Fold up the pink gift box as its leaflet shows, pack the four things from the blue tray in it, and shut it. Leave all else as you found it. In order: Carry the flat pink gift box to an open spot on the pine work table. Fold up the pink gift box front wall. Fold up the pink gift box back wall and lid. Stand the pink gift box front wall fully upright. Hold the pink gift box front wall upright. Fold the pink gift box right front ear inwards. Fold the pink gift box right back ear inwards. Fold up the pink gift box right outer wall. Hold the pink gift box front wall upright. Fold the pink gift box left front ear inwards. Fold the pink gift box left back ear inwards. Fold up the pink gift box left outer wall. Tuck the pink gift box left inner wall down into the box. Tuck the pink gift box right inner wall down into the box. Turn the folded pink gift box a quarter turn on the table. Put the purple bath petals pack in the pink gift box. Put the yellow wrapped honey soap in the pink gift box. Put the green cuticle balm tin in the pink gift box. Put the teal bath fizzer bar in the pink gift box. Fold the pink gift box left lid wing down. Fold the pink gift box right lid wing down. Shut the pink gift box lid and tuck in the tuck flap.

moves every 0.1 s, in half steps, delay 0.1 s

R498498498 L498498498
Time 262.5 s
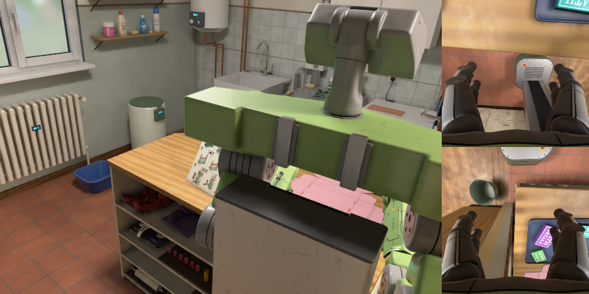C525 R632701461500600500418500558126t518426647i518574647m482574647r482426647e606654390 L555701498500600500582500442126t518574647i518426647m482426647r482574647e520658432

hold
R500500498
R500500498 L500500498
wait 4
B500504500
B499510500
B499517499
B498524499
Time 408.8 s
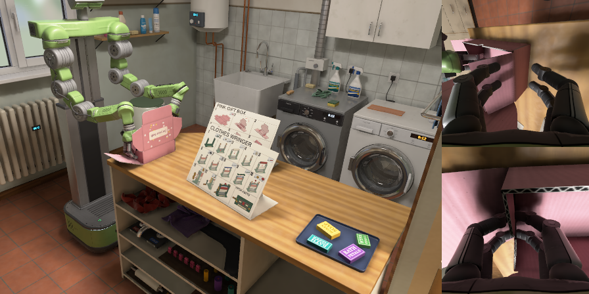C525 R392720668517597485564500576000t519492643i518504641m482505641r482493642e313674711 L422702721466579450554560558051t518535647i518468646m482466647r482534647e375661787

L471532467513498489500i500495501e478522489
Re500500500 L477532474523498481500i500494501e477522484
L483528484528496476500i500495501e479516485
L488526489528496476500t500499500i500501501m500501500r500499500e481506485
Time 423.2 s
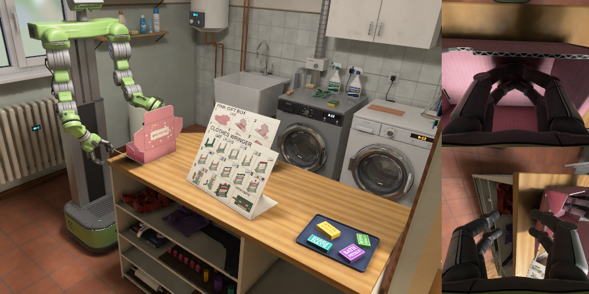C525 R361706646541582540548443567052t518466646i518534646m482533646r482466647e302665690 L412722701500600500563500578000t518506644i518496645m482496645r482505644e370662766

R533470544i500502501 Lt500502502i500498502m500499502r500501502
R531478542m500501500 Li500499502
R530484538500500500500 Lt500501502r500500502
R522488528i500499500m500499500 Lt500498501m500501501r500498501
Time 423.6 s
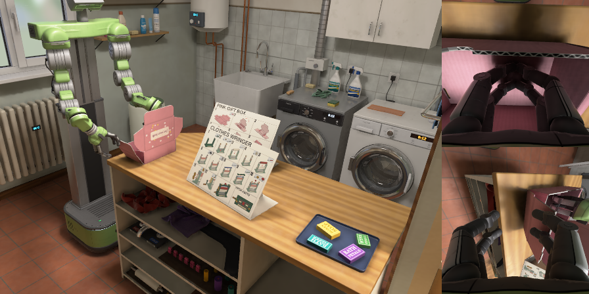C525 R366701653541582541548443567054t518466646i518536647m482535646r482466647e303664693 L412722701500600499563500578000t518507646i518495646m482494646r482507646e370662766

Lt500498500m500501500r500498500
R503498505i500498499 Lt500487494i500520490m500520490r500480490
Lt500476485i500535476m500536475r500465476
Ri500499500 Lt500470479i500543466m500543465r500458466
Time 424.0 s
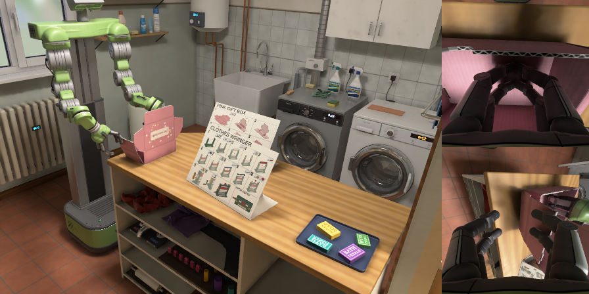C525 R369701656541582541548443566052t518466646i518534646m482534646r482466647e303664694 L412722701500600499563500578000t518506646i518496646m482495646r482505646e370662766

R505496507
R514494520 Li500541467
R522494530 Lm500541466
R525496532
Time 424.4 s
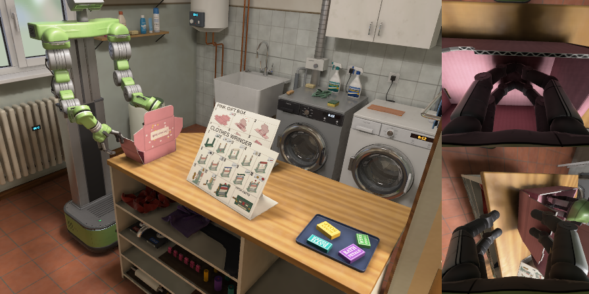C525 R370700658541582541548443566052t518466646i518534647m482534646r482466647e303664695 L412722701500600499563500578000t518505645i518496646m482496646r482505646e370662766

R525498532
R525500532m500501501
R527502535502500498500
R530508540505498495500
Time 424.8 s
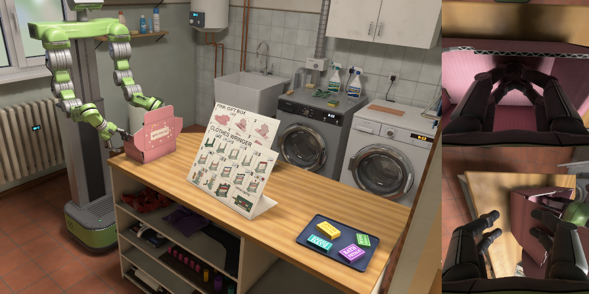C525 R376700665541581541548442566052t518466646i518534647m482534647r482466647e305666699 L412722701500600499563500578000t518505645i518496646m482496646r482505646e370662766

R533518542507498495500
R535526545505500497500m500501500
R532530540495502503500
R525530534483502513500i500502500
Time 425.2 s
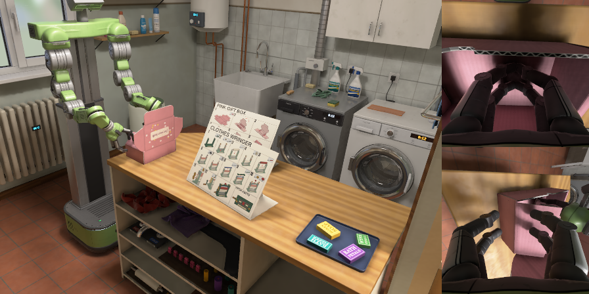C525 R382704672542579544546439564049t518466646i518531646m482534647r482466647e305668701 L412722701500600499563500578000t518505645i518496645m482496646r482505646e370662766

R519528527475502519500t500499500i500505501r500499500
R512528519472504522500
R508530512470504522500t500501500i500501501m500499499r500501500
R505532507472502522500t500501500r500501500
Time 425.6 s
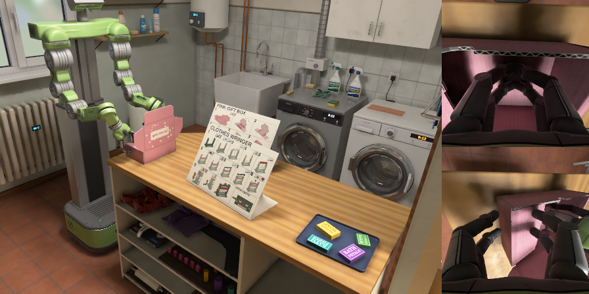C525 R385711677530592527555460573055t518466646i518536647m482534647r482466647e308670707 L412722701500600499563500578000t518505645i518496646m482496646r482505646e370662766

R503532505472502522500i500499500
R501530504472502522500t500506499i500490498m500491498r500509498
R499526504475502519500m500491499
R498522502480502516500t500506499i500490499m500491499r500508499
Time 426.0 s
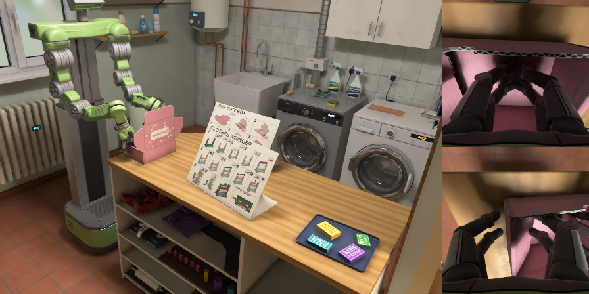C525 R385717677516598509560483578044t518471646i518531645m482529645r482473645e311671710 L412722701500600499563501578000t518505645i518496646m482496646r482505646e370662766

R497516497485502511500t500505500i500493500m500493500r500506500
R497512497490502506500t500505500i500494500m500493500r500505500
R497510497t500505499i500492499m500492499r500507499
R495508495500500500500t500506498i500491498m500491498r500508498
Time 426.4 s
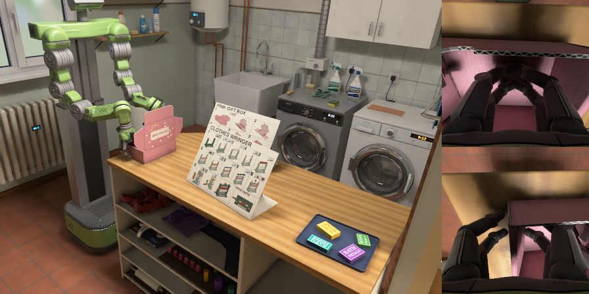C525 R385720676511599502562492578031t518477645i518524645m482522645r482479645e311672711 L412722701500600499563501578000t518505645i518496646m482496646r482505646e370662766

R494506492505498495500t500507499i500490498m500489498r500509498
R492504490512498491500t500506499i500489497m500489497r500508498
R488504489517498487500t500504499i500488497m500488497r500508498
R489502487517500487500t500503499i500487496m500487496r500508497
